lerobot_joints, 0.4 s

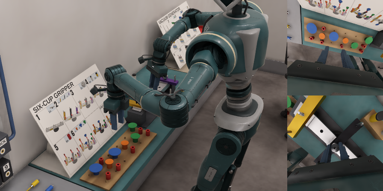R joints 76 23 -96 110 -112 74 -148, 383 0 104, 11 17 -98, 84 -54 0, 24. L joints -28 81 26 121 -98 92 -152, 324 420 171, 0 0 -100, 2 -100 0, 40. Torso joints 492. Base. Camera -351 1486 1027, 40 -76 -50, -88 -47 0
{"right_j1.pos": 76.3, "right_j2.pos": 23.1, "right_j3.pos": -95.9, "right_j4.pos": 110.2, "right_j5.pos": -112.0, "right_j6.pos": 74.1, "right_j7.pos": -147.5, "right_grip.pos": 22, "left_j1.pos": -28.2, "left_j2.pos": 81.1, "left_j3.pos": 25.6, "left_j4.pos": 120.6, "left_j5.pos": -98.0, "left_j6.pos": 91.7, "left_j7.pos": -152.2, "left_grip.pos": 36, "t1.pos": 491.7, "forward.pos": 0.0, "left.pos": 0.0, "turn_left.pos": 0.0}

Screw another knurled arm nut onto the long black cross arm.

{"right_j1.pos": 76.3, "right_j2.pos": 23.1, "right_j3.pos": -95.9, "right_j4.pos": 110.2, "right_j5.pos": -112.1, "right_j6.pos": 74.2, "right_j7.pos": -147.5, "right_grip.pos": 36, "left_j1.pos": -28.2, "left_j2.pos": 81.1, "left_j3.pos": 25.7, "left_j4.pos": 120.6, "left_j5.pos": -98.0, "left_j6.pos": 91.7, "left_j7.pos": -152.2, "left_grip.pos": 36, "t1.pos": 491.7, "forward.pos": 0.0, "left.pos": 0.0, "turn_left.pos": 0.0}
